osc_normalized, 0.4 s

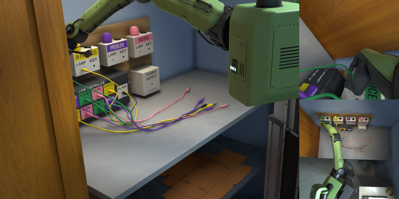R 612 -544 1042, 21 -47 -86, 85 52 -8, 0, tips 17 36 105, 19 55 108, 6 44 63, -10 42 57. Base. Camera 587 816 1455, -24 -90 -36, -96 28 -6

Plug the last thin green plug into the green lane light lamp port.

[0.022, -0.028, 0.001, -0.064, -0.050, -0.015, 1.00, 0.000, 0.014, -0.012, 0.000, -0.014, -0.016, 0.000, 0.006, -0.002, 0.000, 0.006, -0.006, 0.000, 0.000, 0.000]
